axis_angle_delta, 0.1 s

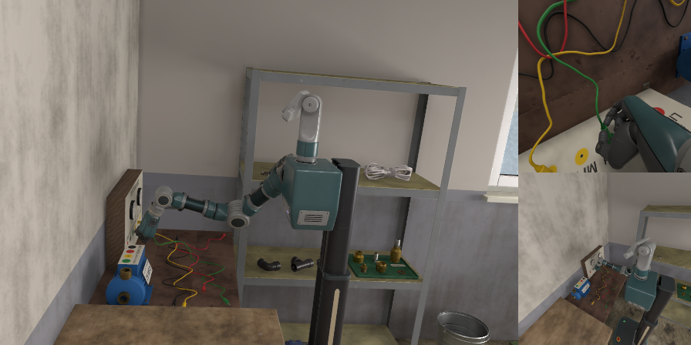R 653 -358 80, 58 -61 -54, -4 64 -77, 2, tips 18 35 107, 18 58 108, 7 45 62, -10 43 56, -22 42 51. Base. Camera 414 1512 851, -13 -96 -24, -99 11 8

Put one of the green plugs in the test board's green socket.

position: 0.6 0.1 0.0; rotation: 0.04 0.30 0.95 0.1; gripper: 0.1; thumb: 0.1 0.6 -0.2; index: 0.1 -0.6 -0.3; middle: 0.0 -0.1 0.1; ring: -0.1 0.0 -0.1; little: 0.0 0.0 0.0
base: 0.0 0.0 0.0
